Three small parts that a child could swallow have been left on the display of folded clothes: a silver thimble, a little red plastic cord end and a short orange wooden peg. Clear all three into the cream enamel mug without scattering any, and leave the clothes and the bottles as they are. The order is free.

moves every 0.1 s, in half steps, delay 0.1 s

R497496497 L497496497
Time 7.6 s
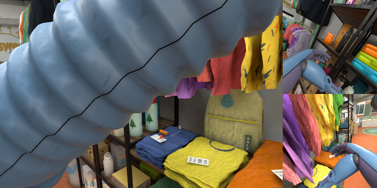C513 R515511392552560560576500435116t515473639i523611642m506611642r489611637e543463283 L387523488591529528528504404116t515527639i523389642m506389642r489389637e293614413

R497490497e497492503 L497490497e513500496
R497476494e492470497 L497474497e531494493
R497458494501500499500e486446494 L499456496501500499500e543480488
R497446494e485434492 L497444494e544468486
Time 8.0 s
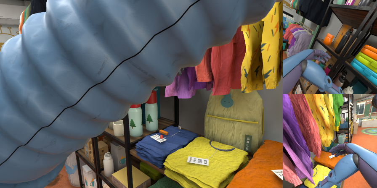C513 R515508392552560561576500435116t515473639i523611642m506611642r489611637e542461281 L388519488591529528528505404116t515527639i523389642m506389642r489389637e296613413

R497444497e485432495 L496442496e541462489
R497448497e487438498 L497448500e536462489
R497456500e491444503 L500458500e527464485
R497458500e494446503 L499460499e523466487
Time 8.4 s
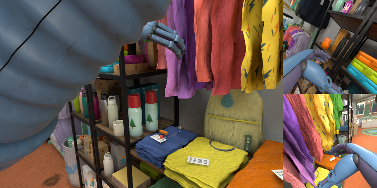C513 R515497391552560561576500435116t515473639i523611642m506611642r489611637e538447279 L387508488592529528528505404116t515527639i523389642m506389642r489389637e305605411

R497460500e496448504 L497462500e522468485
R496458498e494446503 L497460500e525466485
R497458500e493444504 L497462500e529468484
R497466500e494446508 L499470499e530474480
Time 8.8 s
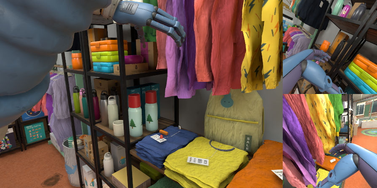C513 R515489392552560561576500435116t515473639i523611642m506611642r489611637e536435279 L387500488591529529528505404116t515527639i523389642m506389642r489389637e309598409

R497482500e497460511 L497486500e529486478
Re498482510 L497498500e520498487
R497500500 L499502499499500501500e510504496
hold
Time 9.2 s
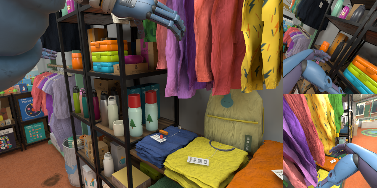C513 R515486392552560561576499435116t515473639i523611642m506611642r489611637e535426280 L388498488591529528528505404116t515527639i523389642m506389642r489389637e315594404

R497492497500500500500
hold
hold
Rr500484501
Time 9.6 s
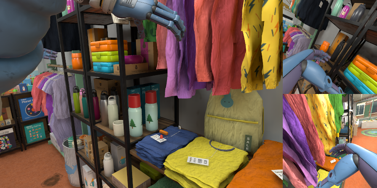C513 R515486392552560560576499435116t515473639i523611642m506611642r489611637e535427280 L388498488591529528528504404116t515527639i523389642m506389642r489389637e315594405

Rr499453491
Ri501500500r501426460
Rr502440442
Rr503471450
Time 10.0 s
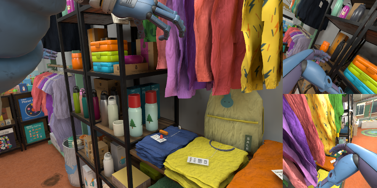C513 R515486392552560560576499435116t515473639i524611642m506611642r489545613e535427280 L388498488591529528528504404116t515527639i523389642m506389642r489389637e315594405

hold
Rr501499491
Rm500499500r500500494
R492498500501500507500t500504502i500496500m500496500e493492501
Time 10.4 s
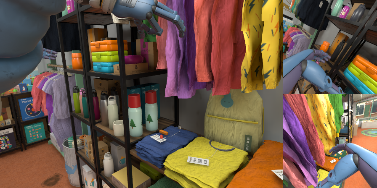C513 R515486392552560560576499435116t515473639i524611642m506611642r492531575e535427280 L388498488591529528528504404116t515527639i523389642m506389642r489389637e315594405

R484502504502502514500t500507503i500493500m500492500e477476499
R471508508505504523500t500510502i500490500m500490500r500500499e486484505
R461512511506504530500t500510501i500490500m500490500e508508517
R458516514509506536500t500509503i500489500m500490500e525524521
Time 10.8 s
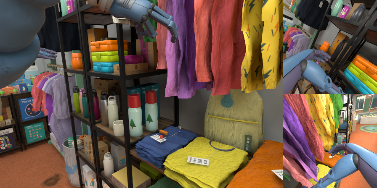C513 R510488394545565561574511434106t515480641i524602642m506602642r491531571e532423279 L387498488591529528528504404116t515527639i523389642m506389642r489389637e315594405

R458518514509506538500t500511501i500489500m500489500
R454518513509506538500t500512500i500489500m500489500
R451516513509506538500t500511499i500489500m500489500
R450516514507508537500t500506499i500490500m500489500
